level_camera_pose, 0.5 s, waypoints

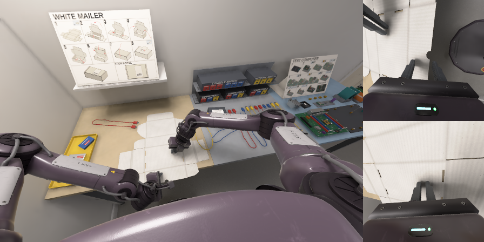R -44 670 303, -34 94 -6, 92 34 17, 11. L -106 677 148, 13 89 45, 16 42 -89, 45. Base. Camera 688, 0 78 62, 100 0 0
R489668326466594494592534517011 L474669287513589545516542411045 B500500500

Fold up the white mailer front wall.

R489670326466594494592534517003 L473663292515590540517538409045
